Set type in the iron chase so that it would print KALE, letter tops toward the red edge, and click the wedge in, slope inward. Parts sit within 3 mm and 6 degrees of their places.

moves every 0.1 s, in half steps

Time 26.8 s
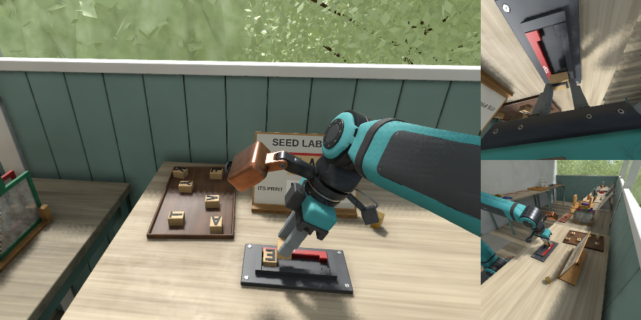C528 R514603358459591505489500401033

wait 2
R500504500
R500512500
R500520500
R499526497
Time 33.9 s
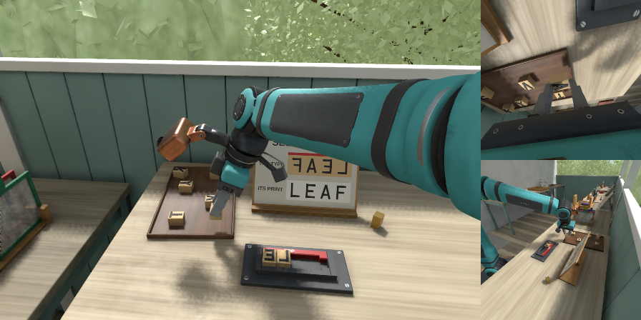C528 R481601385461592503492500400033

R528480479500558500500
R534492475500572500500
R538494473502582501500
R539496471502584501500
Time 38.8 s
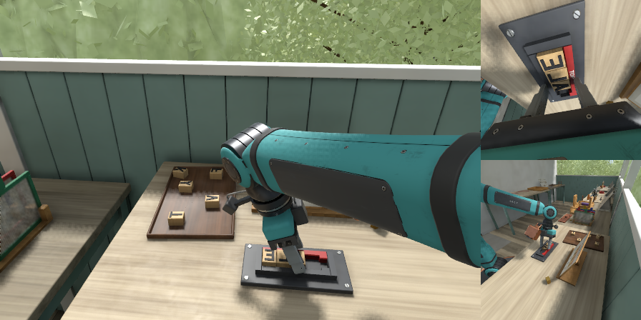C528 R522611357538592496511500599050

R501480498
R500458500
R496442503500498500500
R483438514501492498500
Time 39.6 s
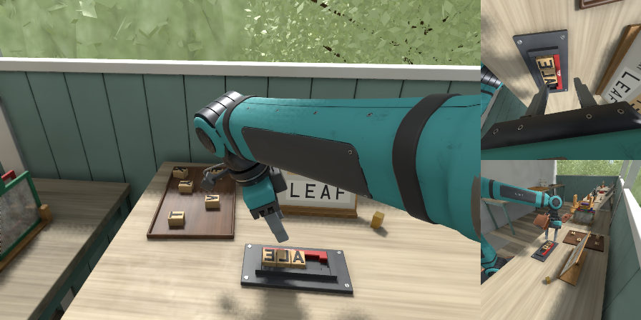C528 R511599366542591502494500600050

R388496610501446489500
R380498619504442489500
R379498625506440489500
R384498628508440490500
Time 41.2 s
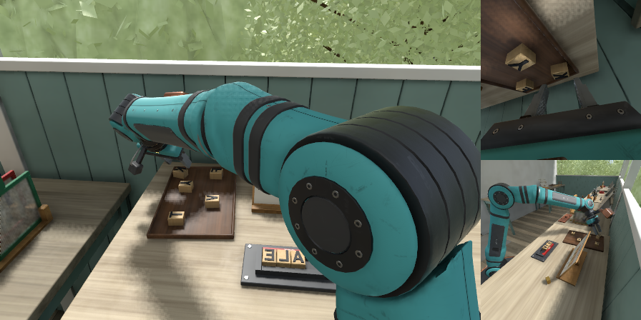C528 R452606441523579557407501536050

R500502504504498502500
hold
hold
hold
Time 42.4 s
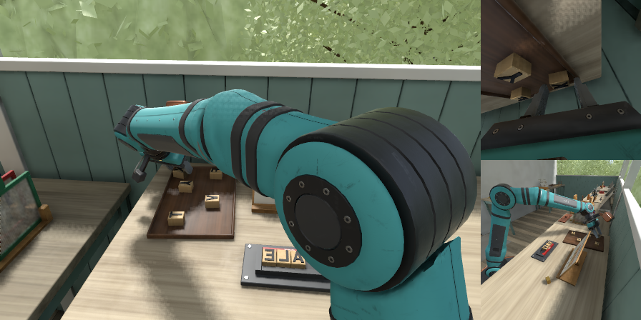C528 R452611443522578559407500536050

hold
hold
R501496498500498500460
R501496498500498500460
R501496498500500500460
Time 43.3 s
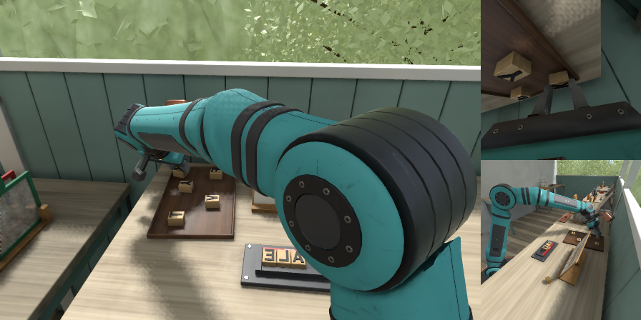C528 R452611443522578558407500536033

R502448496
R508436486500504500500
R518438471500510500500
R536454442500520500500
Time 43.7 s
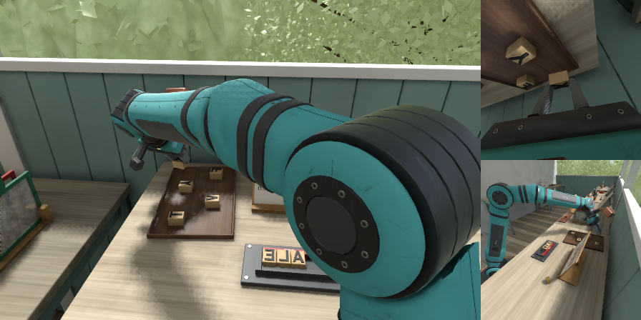C528 R453602441524578558408500538033

R558472411500534500500
R578486383500544500500
R592494365500552500500
R600496359498556499500
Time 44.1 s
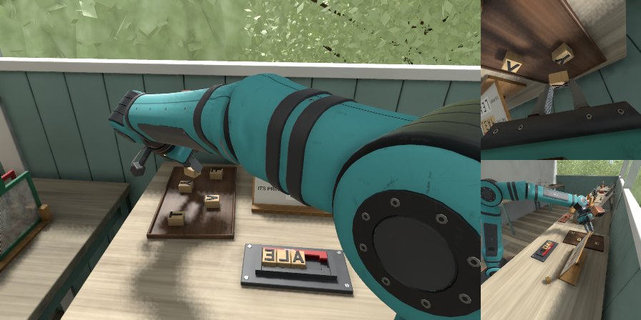C528 R466600422536578551420499560033

R605496357498558499500
R609498359497558496500
R613498359499558497500
R616498363498558499500
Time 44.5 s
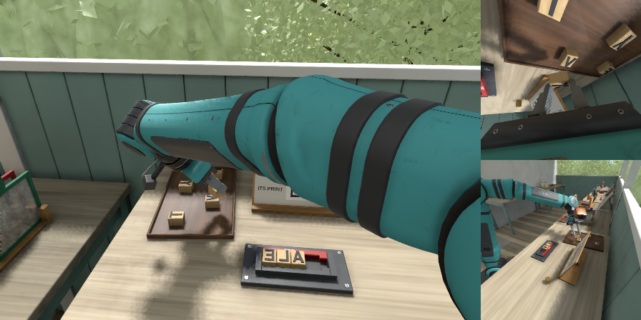C528 R484600400551578537443499582033

R619498365498558499500
R622498368498558499500
R624498369496558498500
R626500373498560499500
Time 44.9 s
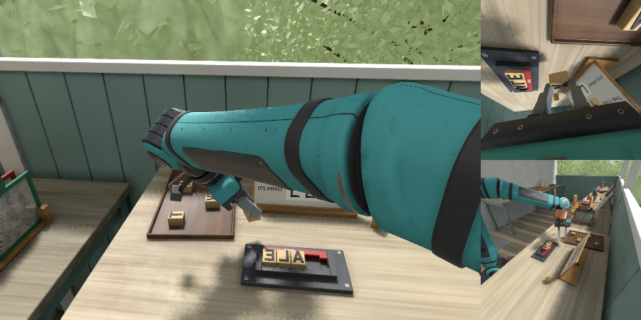C528 R504600379560578518472499596033

R629504377498558499500
R621510386498556499500
R610514398498548499500
R586514422498538499500
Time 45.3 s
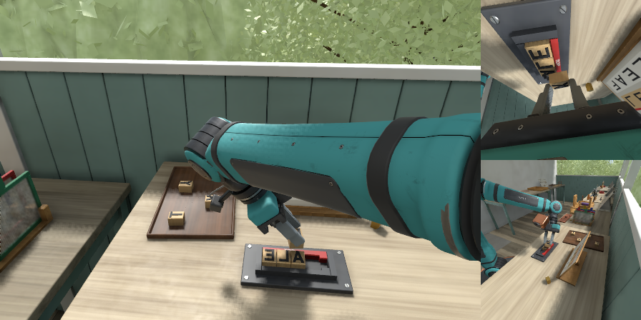C528 R523602361562578500502499600033

R558510448498526499500
R532506470
hold
hold
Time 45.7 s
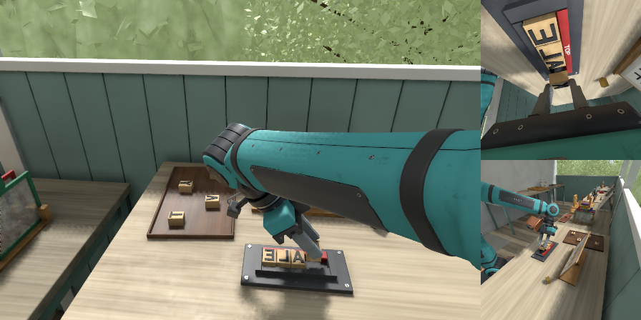C528 R529603356562578494510500600033

hold
hold
R501504498501502507500
R503512499500500512500
R503520499
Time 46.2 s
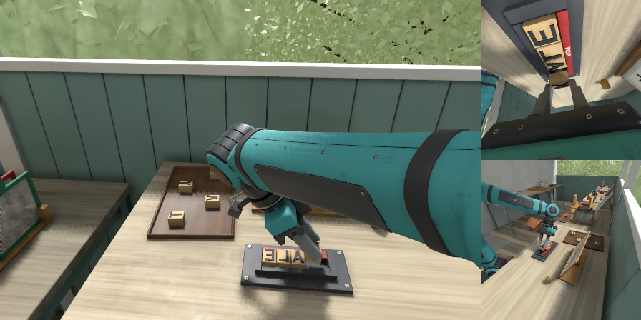C528 R529604356560580494510500599033

R503526499
R499528497501500503500
R499526497
R499520497
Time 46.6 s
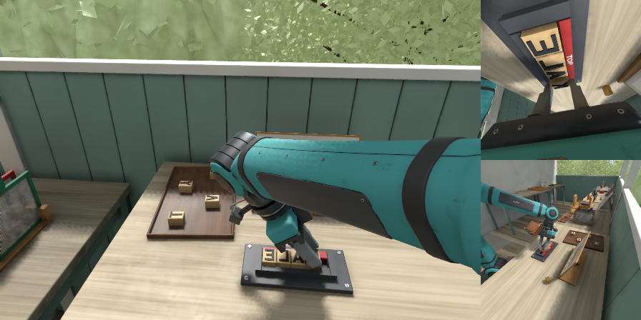C528 R529609356558581494510500599033

R502514496
R501508498
hold
hold
R501502498500500500510
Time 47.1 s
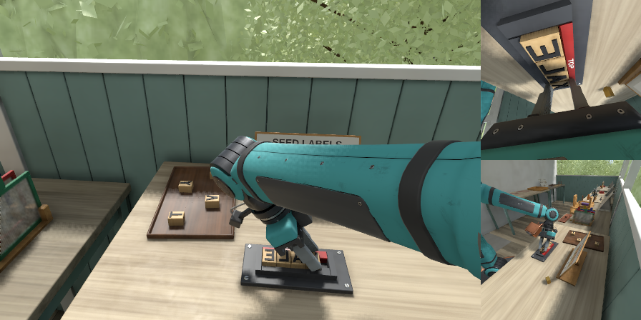C528 R529610356558581494510500599033

R501502498500500500509
hold
hold
R502494496
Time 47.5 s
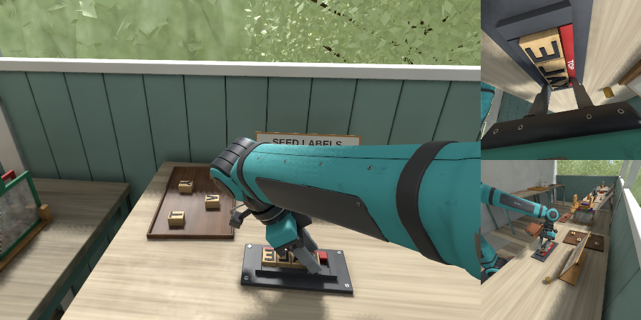C528 R529611356559581494510500599042

R502486496
R501468498
R501448498502498501500
R506438501502490501500
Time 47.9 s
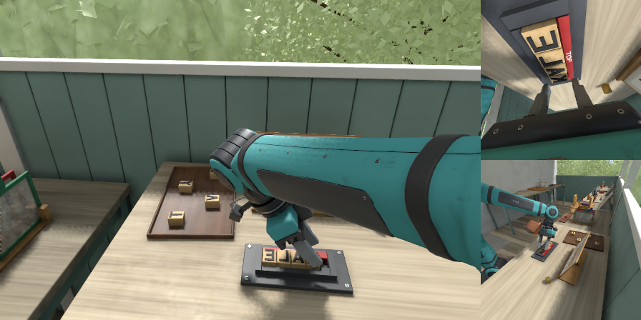C528 R529606356558581494510500600042

R513440505501480503500
R524456515501462503500
R535474524500444504500
R544488528500430504500
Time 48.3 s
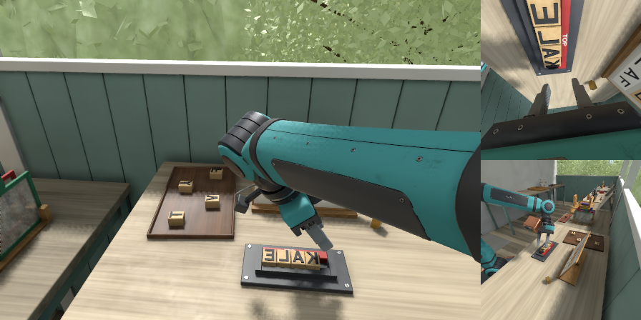C528 R533599359556582507487500599042

R549494531500420504500
R550496534500416504500
R552496535500412504500
R552496535500412504500
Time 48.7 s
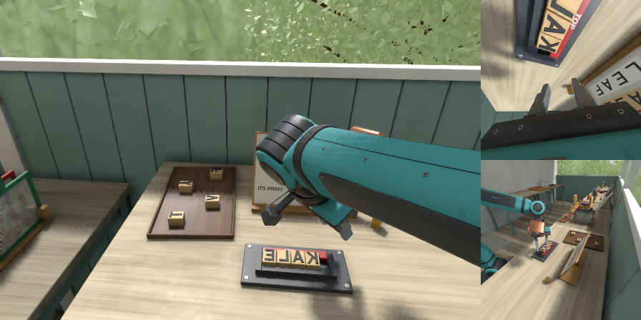C528 R541599365545584530443501582042

R552498535500412504500
R552498535498414504497
R550498534498416504500
R548496533499420502500
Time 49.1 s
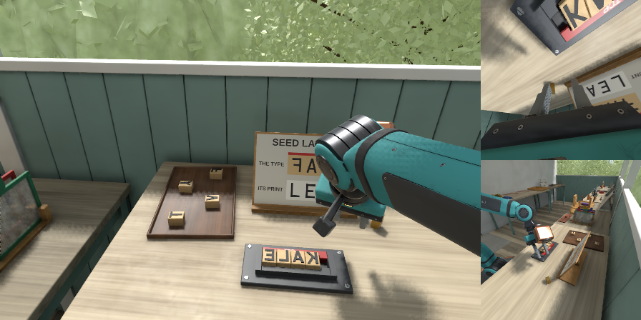C528 R549599371524586544411501546039

R546494532499422502500
R545496531499426502500
R545496531499428502500
R543498530499428502500
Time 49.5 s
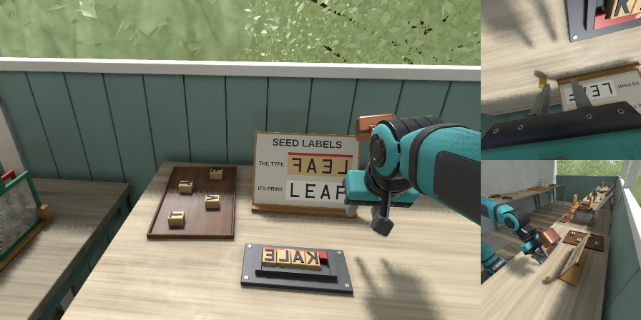C528 R556599377502587548400500505039

R545498531497426501500
R546498532496422500500
R548502533496420498500
R547510535496418498500
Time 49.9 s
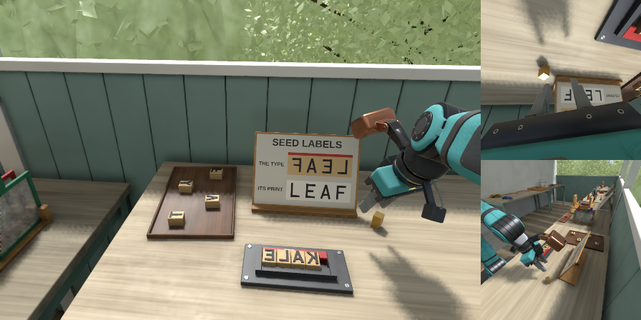C528 R564599382482589543408500461039

R546520532496420498500
R541526529496430498500
R531528522498446499500
R520522513498464499500
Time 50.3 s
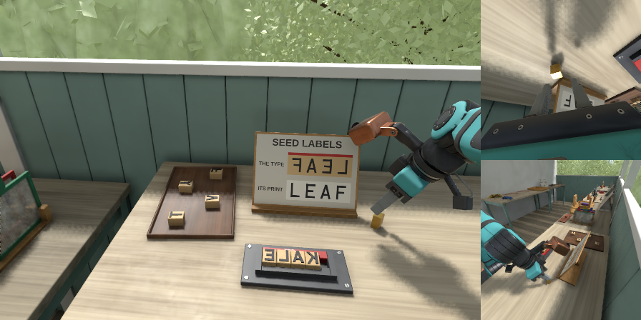C528 R570604387469589532429500430039

R511514506
hold
R501500498500498500500
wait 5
R498498499
hold
hold
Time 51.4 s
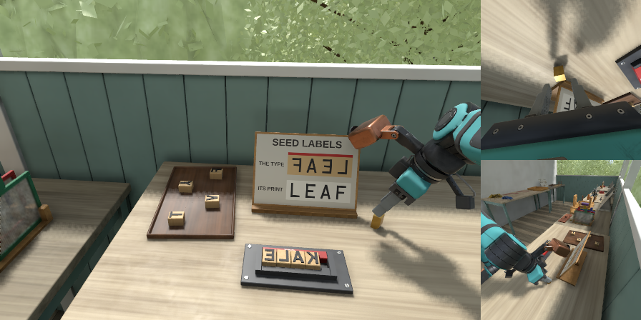C528 R571605388467590530433500426039

hold
R498506499
R496516500
R495524502
R495528502
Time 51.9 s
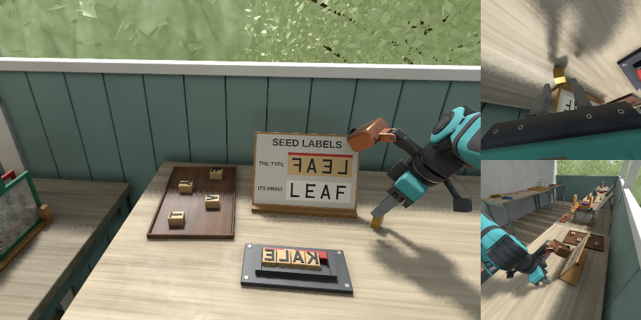C528 R571607388467590530433500426039

R495526502
R495520502
R496514500
R497508501
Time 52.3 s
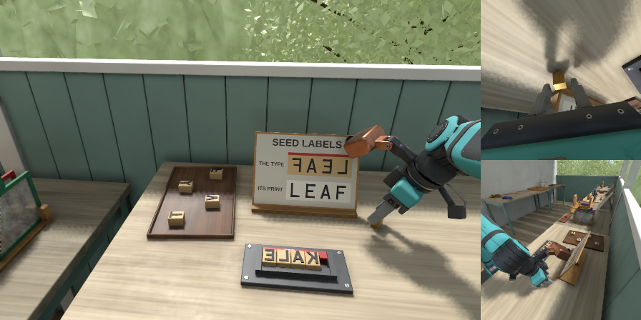C528 R570611389467590530433500426039

hold
hold
hold
hold
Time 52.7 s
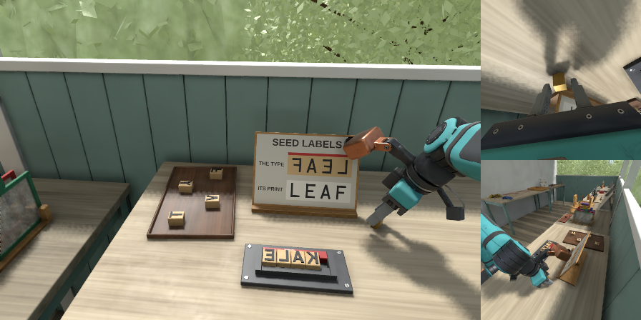C528 R570612389467590530433500426039

R499498497500498500461
hold
hold
hold
R501492498
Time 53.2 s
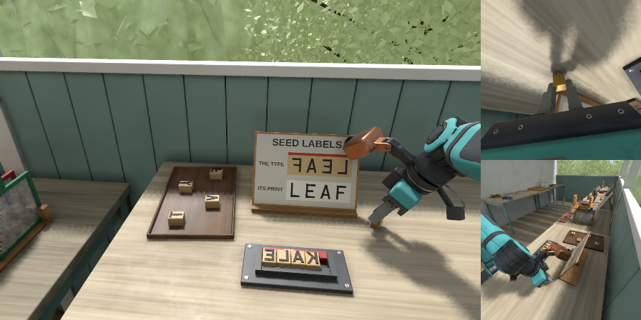C528 R570612389467590529434500425020

R501484498
R501466498
R499444497500502500500
R496432495500508500500
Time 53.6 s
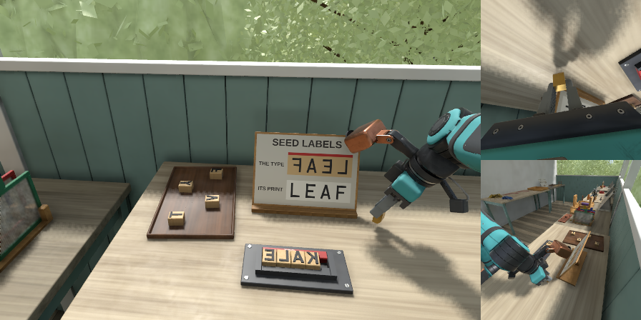C528 R570606389467590529433500426020

R491434491500516500500
R482448483500532500500
R473470474501552498500
R465486467501568498500
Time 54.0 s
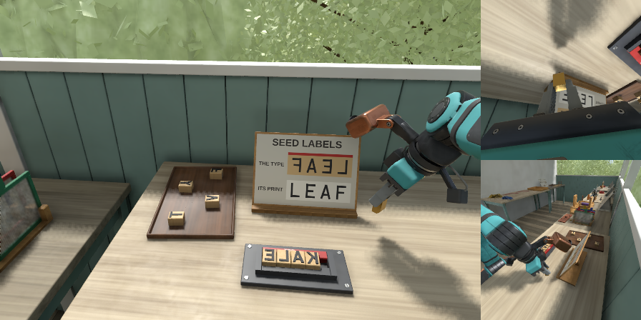C528 R567599386474590535419499441020

R461494463503578499500
R460496460503582499500
R460496460502584501500
R460496460502582501500
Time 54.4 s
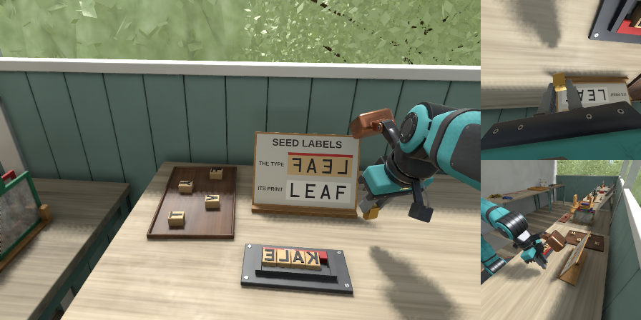C528 R560599380493590543401500484020

R459496462502582501500
R459496462500580500500
R461496463500582500500
R459496462500582500500
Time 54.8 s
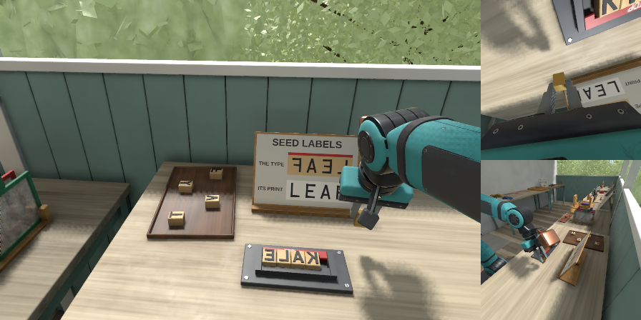C528 R554599374513590542405500530020

R460498460501584498500
R459498459501586498500
R459498459500586500500
R456498460500588500500
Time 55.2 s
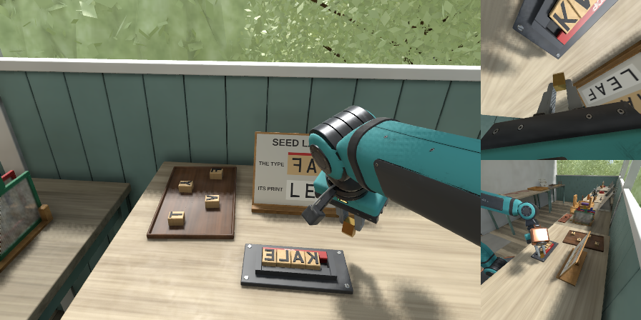C528 R547599367531589532429499571020

R456498460497588501500
R457500458497588501500
R457504458497588501500
R459508459497584501500
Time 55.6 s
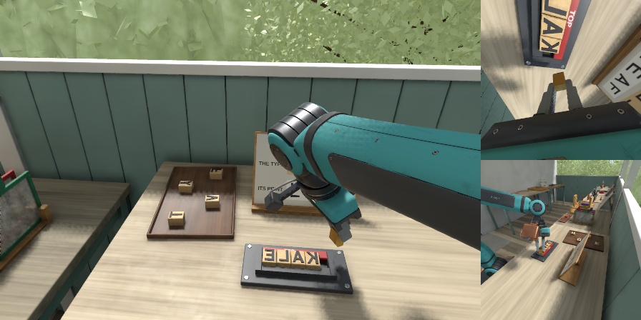C528 R540599361542590514472499596020

R463512464497576501500
R469514469497564501500
R478512477497546501500
R485508485497528501500
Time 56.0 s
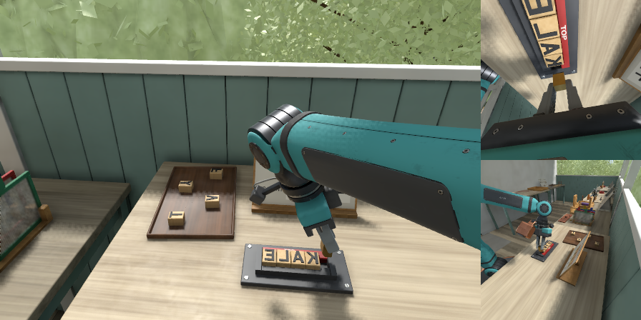C528 R535601356544590498506499600020

hold
R498500495499506502500
hold
hold
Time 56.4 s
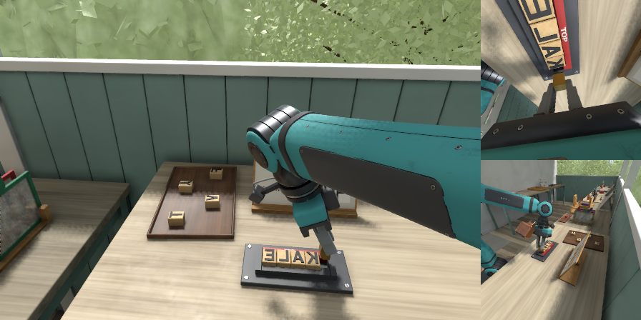C528 R535602356544590496510500599020

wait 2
R499504497
R499510497
R499518497
R501524498
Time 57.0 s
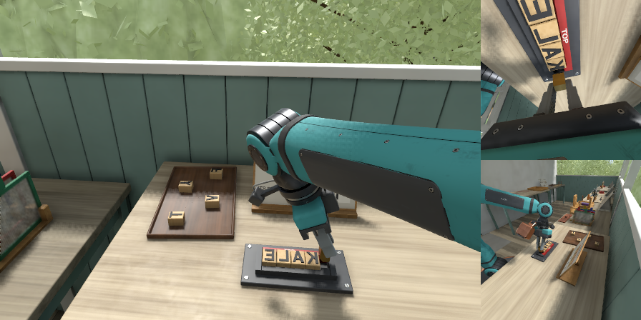C528 R535604356544590495510500599020

R501526498
R501526498
R501520498
R501516498
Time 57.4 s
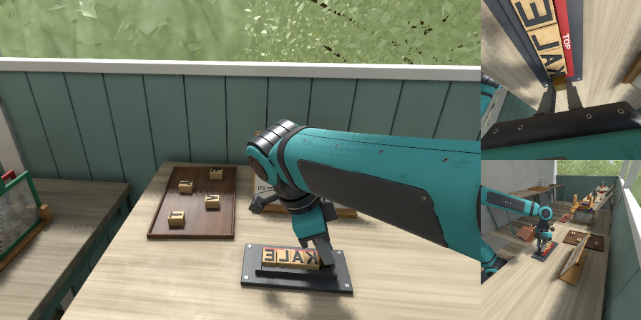C528 R535608356544590495510500599020

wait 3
R501504498
R501508498
R504512497
R504516497
